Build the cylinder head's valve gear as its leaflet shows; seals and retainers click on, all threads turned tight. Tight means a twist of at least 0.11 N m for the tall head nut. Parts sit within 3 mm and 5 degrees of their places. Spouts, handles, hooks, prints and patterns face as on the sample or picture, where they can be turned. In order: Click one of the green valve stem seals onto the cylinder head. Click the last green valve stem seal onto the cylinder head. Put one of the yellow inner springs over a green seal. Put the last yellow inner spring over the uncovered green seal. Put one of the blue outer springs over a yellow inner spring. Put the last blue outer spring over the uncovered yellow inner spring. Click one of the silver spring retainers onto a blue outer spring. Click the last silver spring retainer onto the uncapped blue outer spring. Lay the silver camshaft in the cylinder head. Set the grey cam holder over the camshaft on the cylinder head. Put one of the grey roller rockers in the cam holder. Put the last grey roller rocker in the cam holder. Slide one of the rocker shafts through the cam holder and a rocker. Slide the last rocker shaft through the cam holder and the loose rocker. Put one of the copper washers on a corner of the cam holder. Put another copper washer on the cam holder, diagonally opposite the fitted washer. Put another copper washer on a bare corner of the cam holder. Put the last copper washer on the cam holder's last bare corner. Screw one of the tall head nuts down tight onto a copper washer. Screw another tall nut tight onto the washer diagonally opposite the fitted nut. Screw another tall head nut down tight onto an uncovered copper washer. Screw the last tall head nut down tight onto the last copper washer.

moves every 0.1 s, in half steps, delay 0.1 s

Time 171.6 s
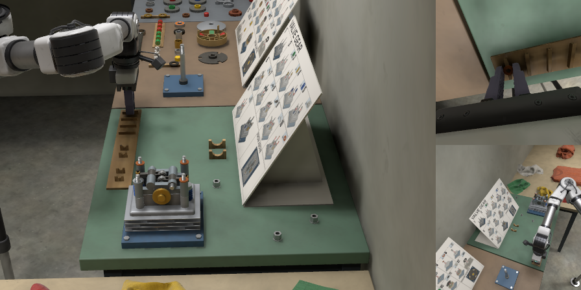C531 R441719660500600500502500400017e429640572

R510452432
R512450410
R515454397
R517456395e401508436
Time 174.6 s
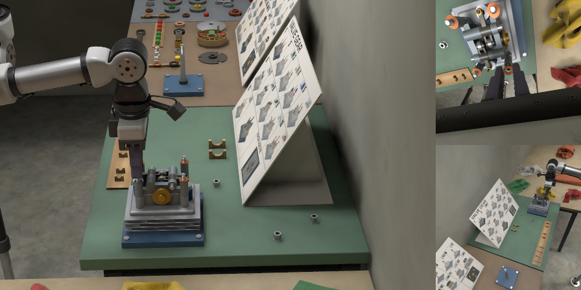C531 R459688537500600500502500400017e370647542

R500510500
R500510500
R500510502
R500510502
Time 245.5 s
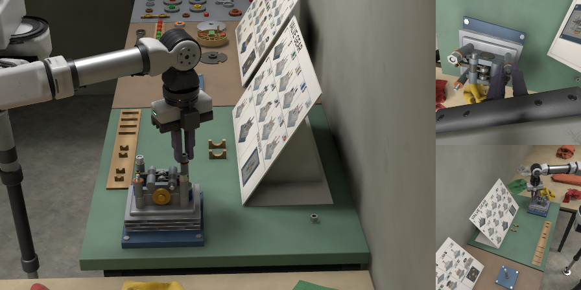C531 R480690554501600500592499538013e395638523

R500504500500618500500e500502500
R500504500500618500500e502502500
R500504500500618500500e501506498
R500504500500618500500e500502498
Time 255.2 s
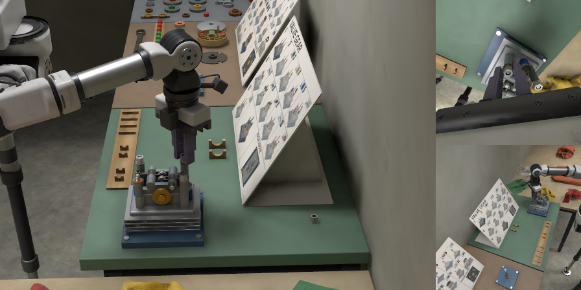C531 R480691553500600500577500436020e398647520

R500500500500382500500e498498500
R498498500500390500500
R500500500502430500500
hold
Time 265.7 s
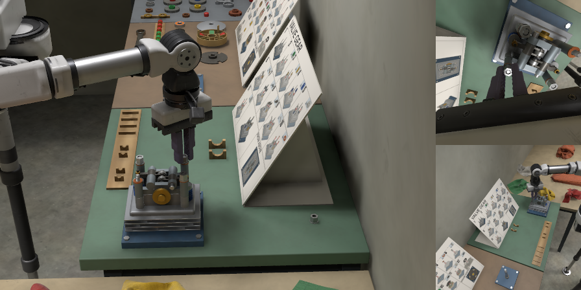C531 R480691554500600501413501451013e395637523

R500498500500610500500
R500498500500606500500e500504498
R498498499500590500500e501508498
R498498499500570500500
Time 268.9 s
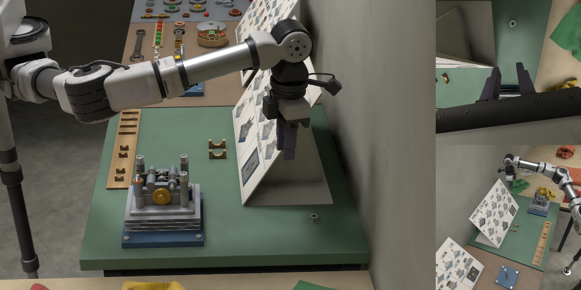C531 R531684547500600501535501406028e442646537

R566526492500398498500
R560538491500402500500
R542560494498422500500
R522584497500448498500
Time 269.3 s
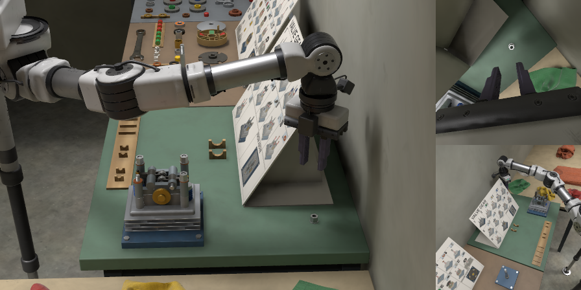C531 R544691545499600501587501451028e455650547

R507602496500474498500
R502604500
R499588502
R498564500
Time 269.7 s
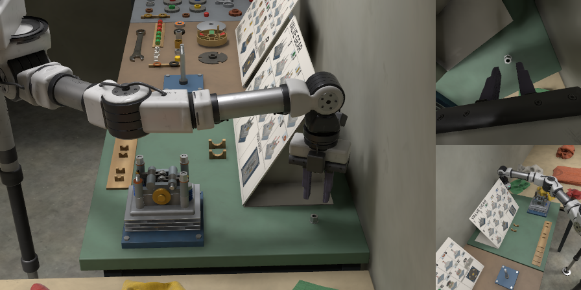C531 R546709545500600500594500467028e456659546

R500534500
hold
hold
hold
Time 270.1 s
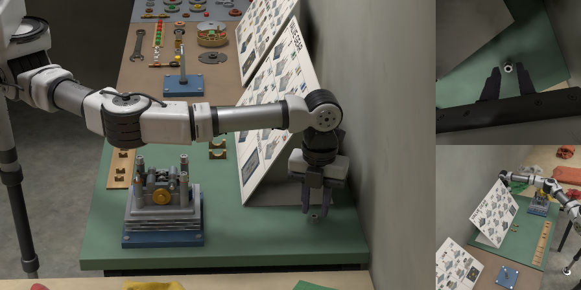C531 R546718545500600500594500466028e455664545

hold
R500508498
R498516499
R498522499
R498520499
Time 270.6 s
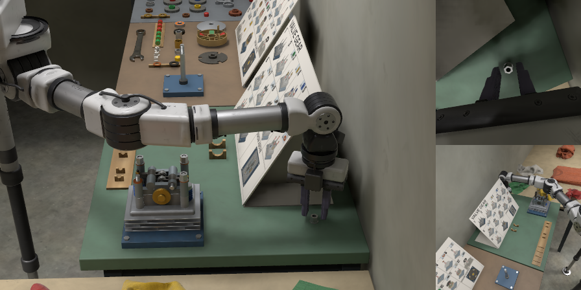C531 R546720545500600500594500466028e455665545

hold
R500504500
hold
R500500500500502500472
hold
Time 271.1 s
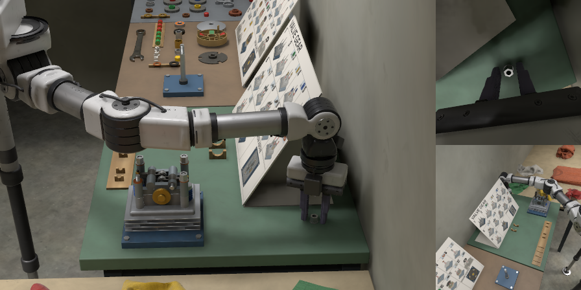C531 R545722545500600500594500466028e455666544

hold
hold
hold
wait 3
R499478490
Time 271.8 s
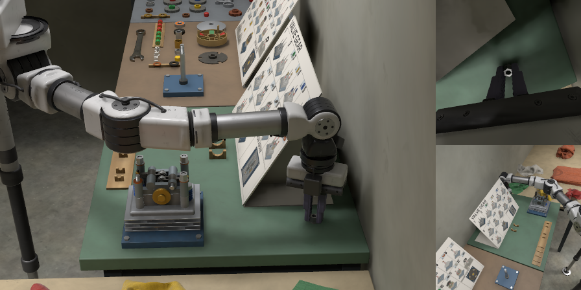C531 R545722545500600500594500466013e455666544

R498452476
R493430454
R484422438
R468416438
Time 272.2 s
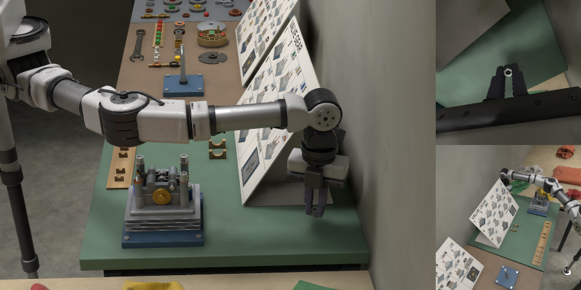C531 R545714540500600500594500466013e455662544

R452414450500498500500
R436420467500486500500
R427428481500472502500
R422438493500454502500
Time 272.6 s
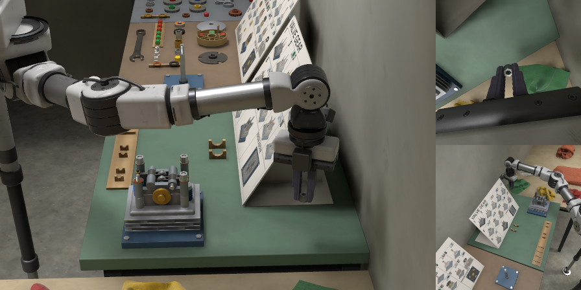C531 R537698530501600500594499467013e446653538

R418446500500442502500
R411458506500436502500e416468461
R408464511500434502500e415470466
R406474513502434501500e412482469
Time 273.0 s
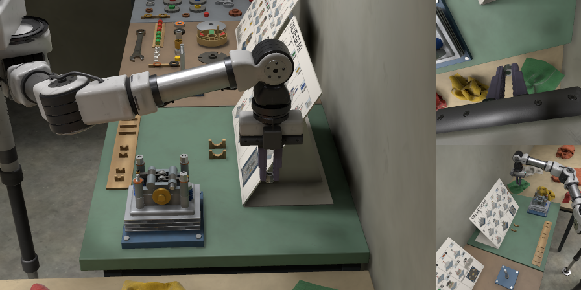C531 R518684528501600500600499507013e430647529

R406478513502434501500e407480474
R403486514500434502500e406476480
R404488518500434502500e409486484
R404492518502434501500
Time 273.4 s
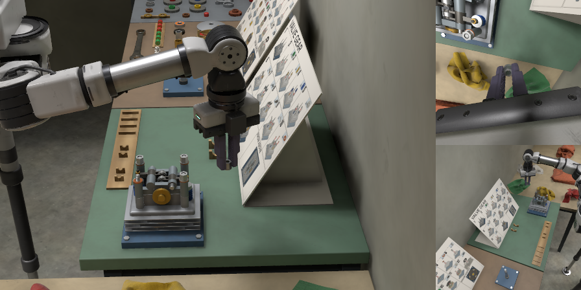C531 R499679531501600499586499551013e411642524

R403496516502434501500e407500491
R403500514500434502500e405488499
R403502514500434502500e407500501
R405512516502434501500
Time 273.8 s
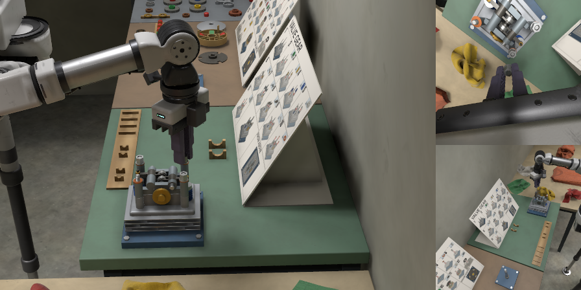C531 R478678534501600499553500585013e391641522

R412524512502440501500
R436536508502462500500
R460542506500484500500
R483530504
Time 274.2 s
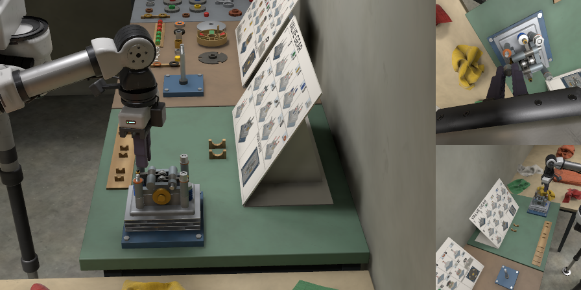C531 R461682536501600500516500599013e374648521

hold
hold
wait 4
R501500498
hold
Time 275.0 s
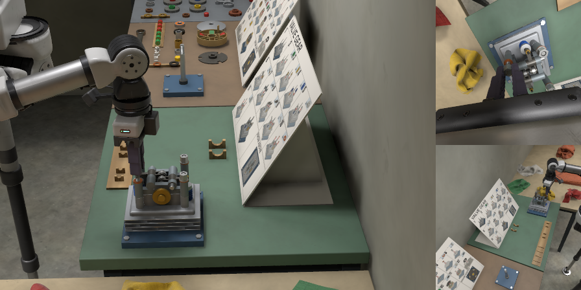C531 R459686537501600500515500599013e372650521

hold
hold
R499502502
R497504503
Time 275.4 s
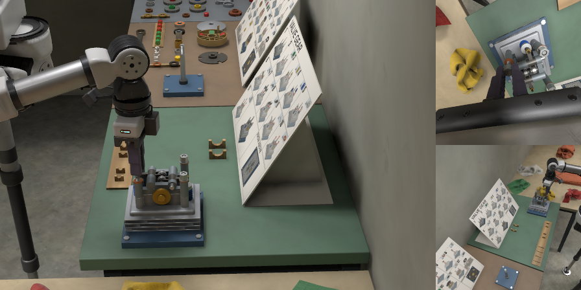C531 R459686536501600500515500599013e372650521

R498506500
R500508500
R500510500
R500512500
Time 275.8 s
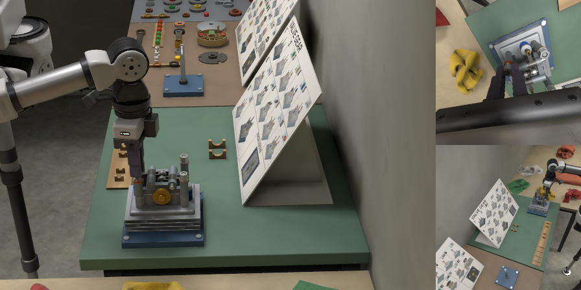C531 R459687537501600500515500599013e372651521

R500512500
R500510500
R500508500
hold
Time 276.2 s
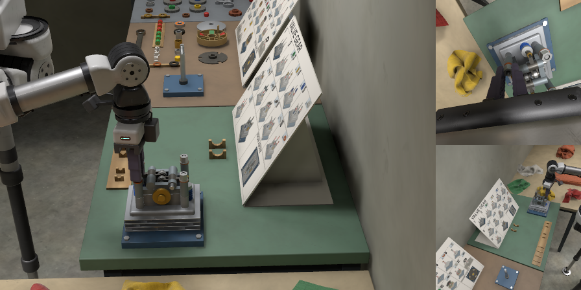C531 R458690537501600500515500599013e372652521

hold
R500502500502546500500
R500502500502592500500
R500502500500616500500e488460511
R500502500500616500500
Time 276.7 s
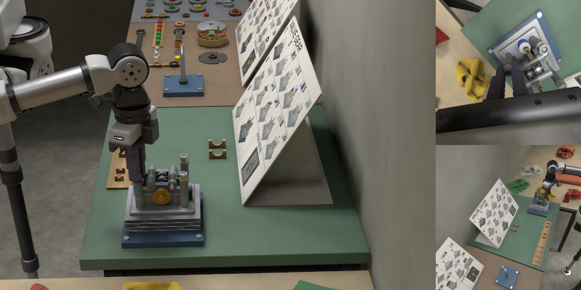C531 R459690537501600500535500594013e371650522

R500502500500616500500
R498502500500616500500e492454517
R498502500500616500500
R498502500502616500500e495472512
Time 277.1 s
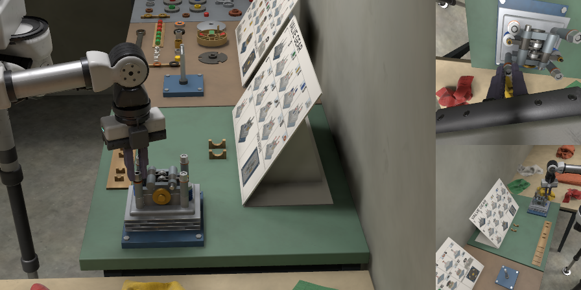C531 R459690537501600500596499527013e369640525

R498502500502618500500e495490505
R498502500500618500500e500500500
R498502500500616502500e500500500
R498502500500616502500e501510496
